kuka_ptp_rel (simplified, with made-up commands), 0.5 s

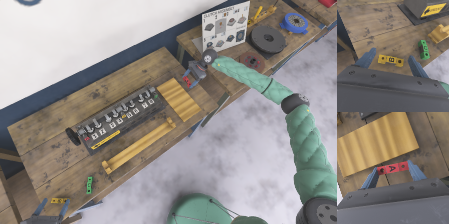R joints 59 56 -61 83 -80 75 -63, 860 -414 56, 8 49 -87, 99 -15 0, 76. L joints 3 84 -23 111 108 -22 143, 692 509 52, 63 -51 -59, -62 -78 0, 90. Torso joints 577. Base. Camera 481 118 983, 28 -30 -91, -59 -80 8

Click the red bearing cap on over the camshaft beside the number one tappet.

R: PTP_REL {A1 5.31, A2 -3.59, A3 0.31, A4 5.28, A5 -1.62, A6 3.68, A7 9.75}
R: GRIP(62.7)
L: PTP_REL {A1 0.04, A2 -0.04, A3 -0.02, A4 -0.02, A5 -0.06, A6 -0.05, A7 0.04}
